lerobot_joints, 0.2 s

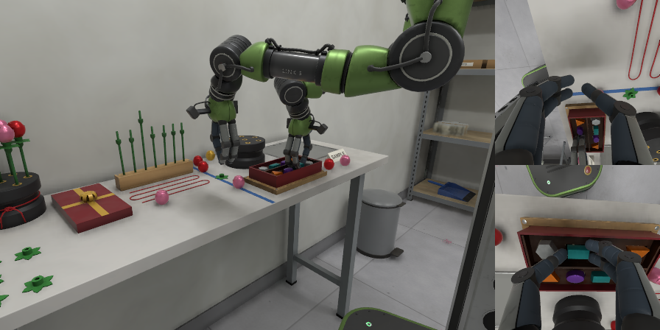R joints -39 7 77 -26 -112 -46, 396 -16 50, 0 3 -100, 15 99 3, 27, tips 0 -23 145, 12 20 147, -12 23 146. L joints 7 -3 101 23 -67 141, 492 236 122, -4 2 -100, 88 -48 -4, 11, tips 0 15 145, 12 -13 146, -12 -14 147. Torso joints 777. Base. Camera 63 819 334, 50 -81 -31, -85 -52 -1
{"right_j1.pos": -39.4, "right_j2.pos": 7.1, "right_j3.pos": 76.6, "right_j4.pos": -26.1, "right_j5.pos": -111.8, "right_j6.pos": -45.7, "right_grip.pos": 22, "right_thumb_x.pos": 0.0, "right_thumb_y.pos": -23.1, "right_thumb_z.pos": 144.9, "right_index_x.pos": 11.5, "right_index_y.pos": 19.9, "right_index_z.pos": 146.6, "right_middle_x.pos": -11.5, "right_middle_y.pos": 23.0, "right_middle_z.pos": 146.0, "left_j1.pos": 7.1, "left_j2.pos": -3.5, "left_j3.pos": 100.8, "left_j4.pos": 22.9, "left_j5.pos": -67.0, "left_j6.pos": 140.9, "left_grip.pos": 9, "left_thumb_x.pos": 0.0, "left_thumb_y.pos": 14.7, "left_thumb_z.pos": 145.3, "left_index_x.pos": 11.5, "left_index_y.pos": -13.3, "left_index_z.pos": 146.1, "left_middle_x.pos": -11.5, "left_middle_y.pos": -14.1, "left_middle_z.pos": 146.9, "t1.pos": 777.0, "forward.pos": 0.0, "left.pos": 0.0, "turn_left.pos": 0.0}

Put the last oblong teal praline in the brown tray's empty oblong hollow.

{"right_j1.pos": -39.4, "right_j2.pos": 7.1, "right_j3.pos": 76.7, "right_j4.pos": -26.2, "right_j5.pos": -111.8, "right_j6.pos": -45.7, "right_grip.pos": 23, "right_thumb_x.pos": 0.0, "right_thumb_y.pos": -23.9, "right_thumb_z.pos": 144.7, "right_index_x.pos": 11.5, "right_index_y.pos": 21.9, "right_index_z.pos": 146.6, "right_middle_x.pos": -11.5, "right_middle_y.pos": 25.0, "right_middle_z.pos": 146.0, "left_j1.pos": 7.1, "left_j2.pos": -3.5, "left_j3.pos": 100.9, "left_j4.pos": 22.9, "left_j5.pos": -67.0, "left_j6.pos": 140.9, "left_grip.pos": 9, "left_thumb_x.pos": 0.0, "left_thumb_y.pos": 15.0, "left_thumb_z.pos": 145.4, "left_index_x.pos": 11.5, "left_index_y.pos": -12.9, "left_index_z.pos": 145.7, "left_middle_x.pos": -11.5, "left_middle_y.pos": -13.9, "left_middle_z.pos": 146.9, "t1.pos": 777.0, "forward.pos": 0.0, "left.pos": -0.1, "turn_left.pos": 0.0}
